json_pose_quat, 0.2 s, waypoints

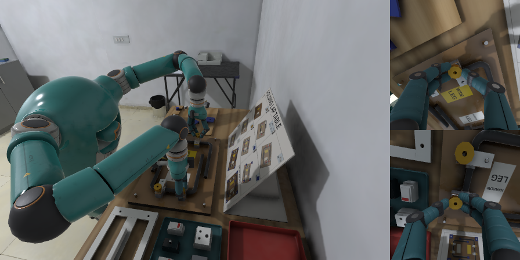R 506 -197 61, 0 0 -100, -21 98 0, 17, tips 0 -19 145, 12 15 146, -12 17 147. L 504 123 63, -1 1 -100, 88 -48 -1, 18, tips 0 20 145, 12 -15 147, -12 -15 147. Base. Camera 647 -591 563, -18 82 -55, 98 19 -4
{"right": {"position": [0.506, -0.197, 0.061], "rotation": [0.001, 0.106, -0.994, 0.000], "gripper": 0.017, "thumb": [0.000, -0.019, 0.145], "index": [0.012, 0.015, 0.146], "middle": [-0.012, 0.017, 0.147]}, "left": {"position": [0.504, 0.123, 0.063], "rotation": [0.005, -0.861, -0.508, 0.002], "gripper": 0.018, "thumb": [0.000, 0.020, 0.145], "index": [0.012, -0.015, 0.147], "middle": [-0.012, -0.015, 0.147]}, "base": [0.000, 0.000, 0.000]}

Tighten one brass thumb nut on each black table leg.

{"right": {"position": [0.507, -0.197, 0.062], "rotation": [0.001, -0.137, -0.991, 0.000], "gripper": 0.002, "thumb": [0.000, -0.009, 0.141], "index": [0.012, 0.008, 0.144], "middle": [-0.012, 0.008, 0.144]}, "left": {"position": [0.504, 0.124, 0.064], "rotation": [0.005, -0.959, -0.285, 0.001], "gripper": 0.004, "thumb": [0.000, 0.011, 0.142], "index": [0.012, -0.005, 0.143], "middle": [-0.012, -0.008, 0.144]}}
